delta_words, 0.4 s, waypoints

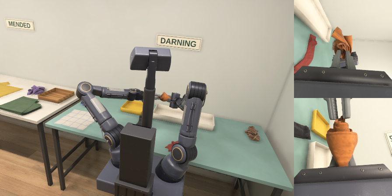R 207 558 1334, -42 17 89, 9 -97 23, 16. L 130 536 1282, 90 18 40, 19 -98 -1, 13. Base. Camera 861, 3 40 92, 100 -8 0

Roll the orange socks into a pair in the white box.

R right 14 down 2 away 6 tipaway 0 close 2 L right 0 B500500500
